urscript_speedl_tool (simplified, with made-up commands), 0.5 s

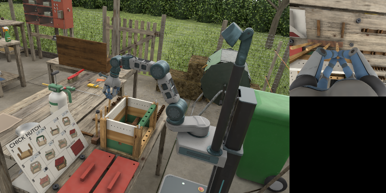R -186 694 1334, -17 98 5, 85 12 51, 7, tips 0 -12 156, 13 0 156, 0 14 156, -13 0 156. Base. Camera 950, 4 45 89, 100 -8 0

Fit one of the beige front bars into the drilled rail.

speedl(in_tool([0.001, 0.000, -0.038, 0.00, 0.00, 0.00]), a=5)
rq_move(255)
set_thumb([0.000, 0.000, 0.000])
set_index([0.000, 0.000, 0.000])
set_middle([0.000, 0.000, 0.000])
set_ring([0.000, 0.000, 0.000])
set_base([0.000, 0.000, 0.000])
